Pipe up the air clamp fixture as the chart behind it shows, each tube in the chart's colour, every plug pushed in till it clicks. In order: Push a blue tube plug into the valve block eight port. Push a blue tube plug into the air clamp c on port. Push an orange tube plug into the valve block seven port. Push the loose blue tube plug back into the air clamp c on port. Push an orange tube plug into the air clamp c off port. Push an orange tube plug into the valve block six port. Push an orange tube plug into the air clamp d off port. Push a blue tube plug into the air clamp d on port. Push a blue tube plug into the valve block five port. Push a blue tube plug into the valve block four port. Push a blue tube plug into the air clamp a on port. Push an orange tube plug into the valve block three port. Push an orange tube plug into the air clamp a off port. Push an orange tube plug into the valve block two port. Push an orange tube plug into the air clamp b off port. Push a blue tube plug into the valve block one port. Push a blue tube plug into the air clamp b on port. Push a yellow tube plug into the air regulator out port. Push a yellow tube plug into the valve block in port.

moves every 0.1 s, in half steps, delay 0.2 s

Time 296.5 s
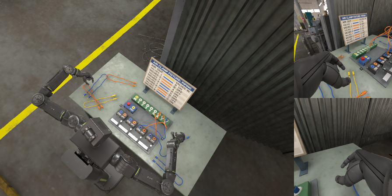C564 R603873353495579562600500508014t512520604i513558605m505537562r492534555l482532550e562828251 L418841441534582454420500440014t512479604i513442605m505464562r491466555l482467550e344817386

R573536475508550500500
R595538469510566498500
R590558472511576497500
R567584478513580495500
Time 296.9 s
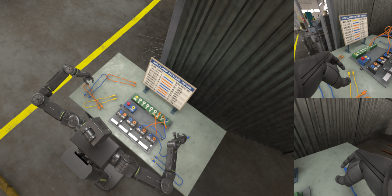C564 R610877350506577564600500490014t512520604i513558605m505537562r492534555l482532550e562831253 L417841441535582454420500440014t512479604i513442605m505464562r491466555l482467550e344817386

R539602488511576494500
R518606492510566493500e474594577
R504590496507552493500
R500570497504540493500
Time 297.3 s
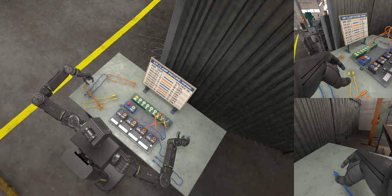C564 R623890347534572560587501450014t512520604i513558605m505537562r492534555l482532550e560845262 L418841441534582454420500440014t512479604i513442605m505464562r491466555l482467550e344817386

R499542499501526496500
R499522499
hold
hold
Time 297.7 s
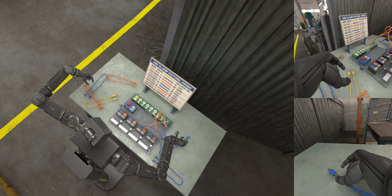C564 R623901347548570553574500433014t512520604i513558605m505537562r492534555l482532550e556855271 L418841441534582454420500440014t512479604i513442605m505464562r491466555l482467550e344817386

hold
hold
R507502504500508500500
R516506509501516501500
R527512515501528501500
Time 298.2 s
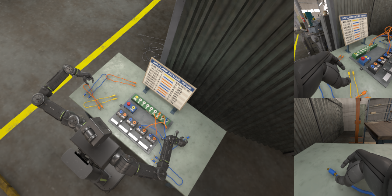C564 R623902347549570552573500432014t512520604i513558605m505537562r492534555l482532550e556856272 L418841441535582454420500440014t512479604i513442605m505464562r491466555l482467550e344817386

R535518522503536500500
R536526523500540500500
R533534523500536500500
R522536515500526500500
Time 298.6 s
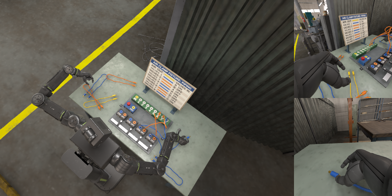C564 R629904349556569545562501421014t512520604i513558605m505537562r492534555l482532550e555859281 L418841441534582454420500440014t512479604i513442605m505464562r491466555l482467550e344817386

R510532507
R500520500
hold
R498504496
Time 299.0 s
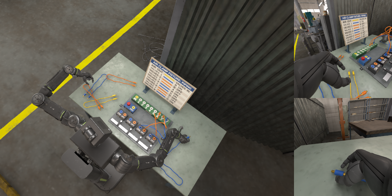C564 R632910352562569537550501414014t512520604i513558605m505537562r492534555l482532550e553860296 L418841441534582454420500440014t512479604i513442605m505464562r491466555l482467550e344817386

hold
hold
hold
R501502499499500499500
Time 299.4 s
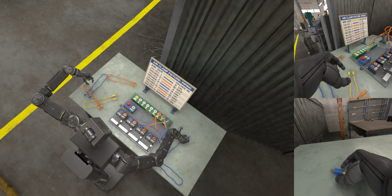C564 R632911352562569536550501413014t512520604i513558605m505537562r492534555l482532550e552861297 L417841441535582454420500440014t512479604i513442605m505464562r491466555l482467550e344817386

R501506499t501503500i500498500
Rt501505500i500496500
Ri500496500
Rt500504500i500496500
Rt500504500i500496500
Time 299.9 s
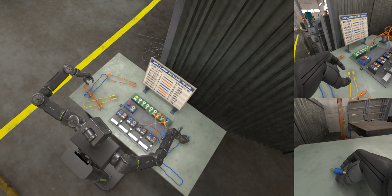C564 R632911352563569536550500413011t513523604i513556605m505537562r492534555l482532550e552861298 L417841441535582454420500440014t512479604i513442605m505464562r491466555l482467550e344817386

Ri500496500
Rt500504500i501495500
Rt500506498i501494498
Rt501517494i503483494m500499498r500500498l500501498
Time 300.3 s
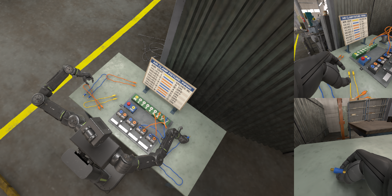C564 R632912352563569536550500413005t513527605i513552606m505537562r492534555l482532550e552861298 L417841441535582454420500440014t512479604i513442605m505464562r491466555l482467550e344817386

Rt503527488i505474487m500500497l501500498
Rt503528487i505473486r500500497l501500498
Rt503528487m500500497l501500498
Rr500500498
